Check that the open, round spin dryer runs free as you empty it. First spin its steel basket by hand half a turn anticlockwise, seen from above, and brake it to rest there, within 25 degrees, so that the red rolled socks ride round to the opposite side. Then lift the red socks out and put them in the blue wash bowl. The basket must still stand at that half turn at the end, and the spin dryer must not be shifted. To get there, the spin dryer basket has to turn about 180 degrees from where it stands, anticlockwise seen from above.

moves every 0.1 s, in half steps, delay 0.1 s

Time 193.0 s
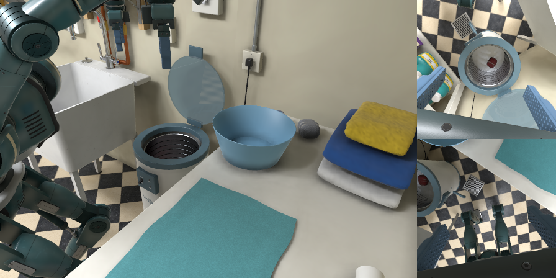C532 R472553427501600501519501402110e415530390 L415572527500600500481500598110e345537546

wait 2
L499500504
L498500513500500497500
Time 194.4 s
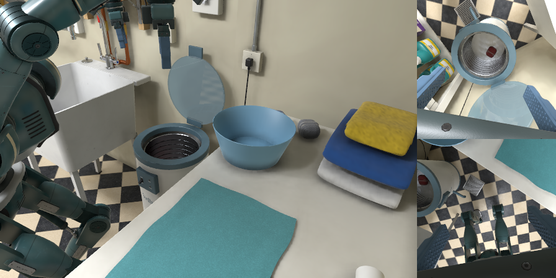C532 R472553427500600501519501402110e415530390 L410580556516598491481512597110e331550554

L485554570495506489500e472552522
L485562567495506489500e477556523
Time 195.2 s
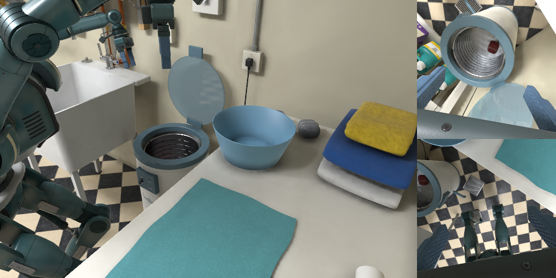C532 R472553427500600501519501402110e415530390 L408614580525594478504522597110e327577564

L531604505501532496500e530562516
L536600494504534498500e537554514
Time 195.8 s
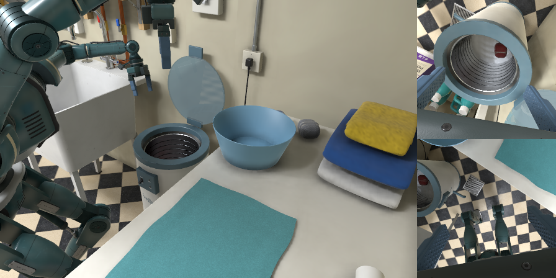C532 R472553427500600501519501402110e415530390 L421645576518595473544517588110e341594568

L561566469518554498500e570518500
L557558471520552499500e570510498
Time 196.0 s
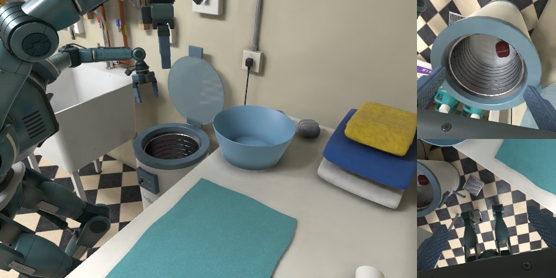C532 R472553427501600501519501402110e415530390 L428653573514596476562510578110e349596568

L552542478521550498500e562504495
L551532482523550499500e559496492
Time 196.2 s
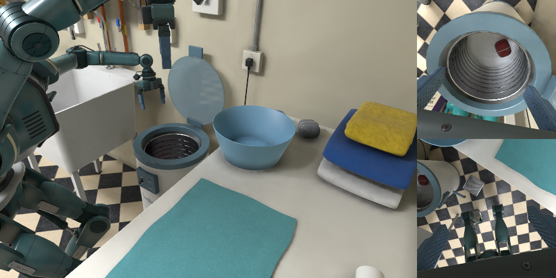C532 R472553427501600501519501402110e415530389 L434658570510598482576504565110e356597567

L548524487524548500500e560488491
L546514493526546501500e554482489
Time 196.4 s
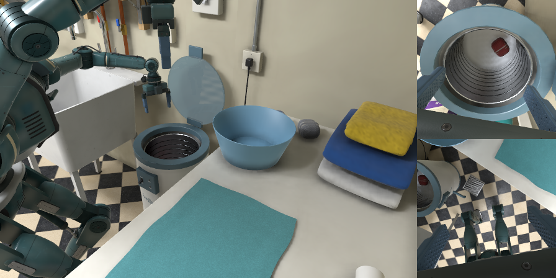C532 R472553427500600501519501402110e415530390 L440661569507599489587499549110e363596566

L543506501528544502500e555478487
L541498507528542502500e548476487
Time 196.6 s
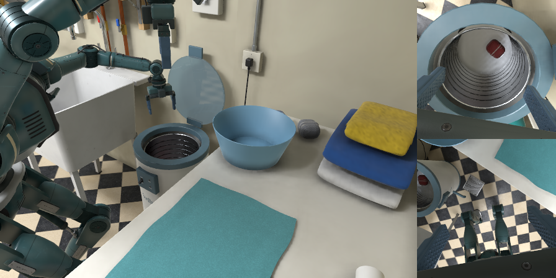C532 R472553427501600501519501402110e415530390 L445662569505600498594495533110e369593564

L539490510528540502500e542474485
Re500498500 L535486512528538502500e536470486
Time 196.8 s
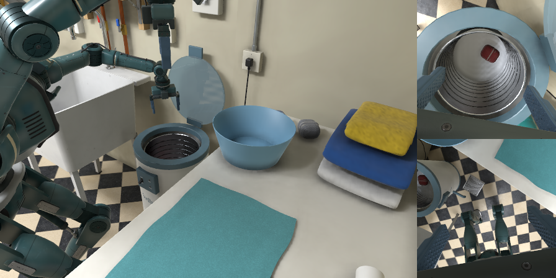C532 R472553427500600501519501402110e415530389 L449661570505600508598494517110e374590563

L530482516525534503500e532468486
L528478519524528504500e529476486
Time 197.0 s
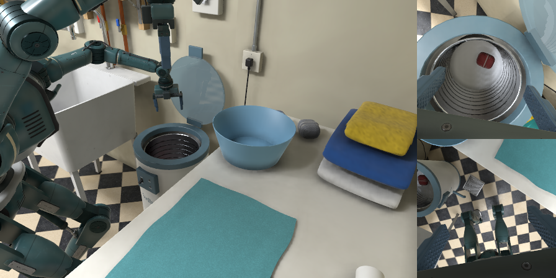C532 R472553427501600501519501402110e415530390 L453659572506598517600494503110e377587561

L525476520522524503500e524476487
L522478518519522504500e522472486
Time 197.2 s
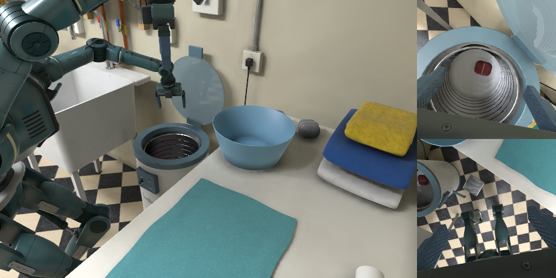C532 R472553427501600501519501402110e415530389 L456657574506597525600496493110e380584560

L519478515518518503500e518476488
L514480515515514503500e510486492
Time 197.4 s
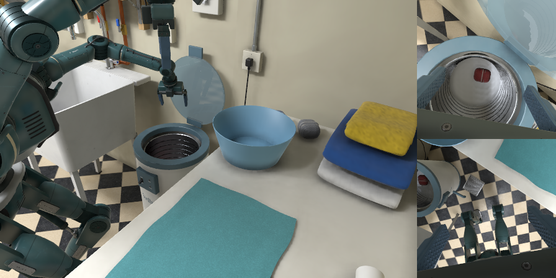C532 R472553427500600501519501402110e415530390 L458654576507595531599498486110e382581558

L509484511510512502500e509488494
L507490507507508500500
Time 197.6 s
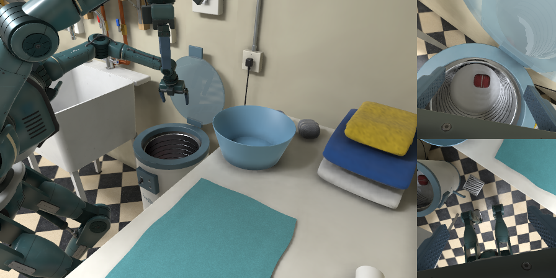C532 R472553427501600501519501402110e415530390 L459652577507593535598499481110e383580557

L505494503504504501500
hold
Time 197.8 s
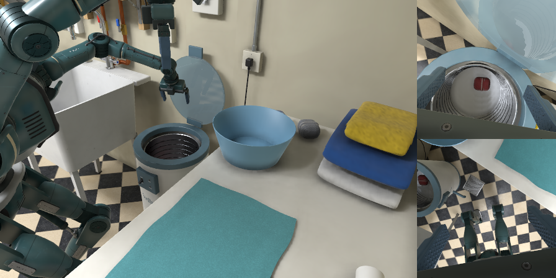C532 R472553427500600501519501402110e415530390 L459652577508593536598500479110e383580557

hold
hold
R500504500 L500504500
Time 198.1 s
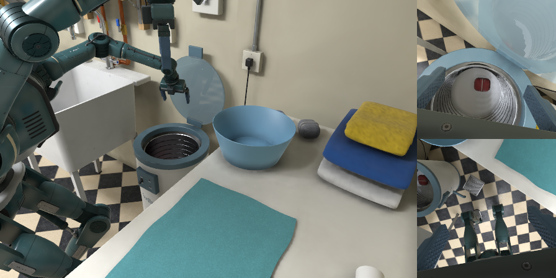C532 R472553427500600501519501402110e415530390 L459652577508593537598500479110e384580557

R500514500e500512500 L500514500e500512500
R500526500e500528500 L500526500e500528500
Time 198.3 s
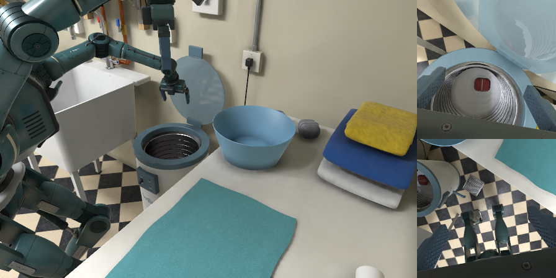C532 R472554427501600501519501402110e415531389 L459653577508593537598500479110e384581557

R500538500e500538500 L500538500e500538500
R500548500e499538494 L500548500e500544500
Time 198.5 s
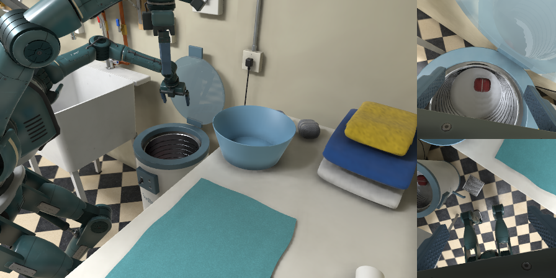C532 R472559427500600501519501402110e415535389 L459657578508593537598500479110e384585557

R500550500e499538492 L500550500e503544500
R500544500e500538497 L500544500e500542500
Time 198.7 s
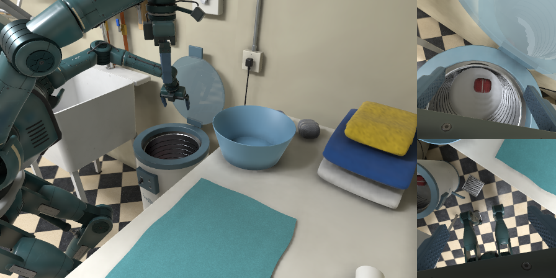C532 R472565427500600501519501402110e415540388 L459663578508593537598500479110e384590557

R500540500e500540500 L500540500e500540500
R500538500e500540500 L500540500e500540500
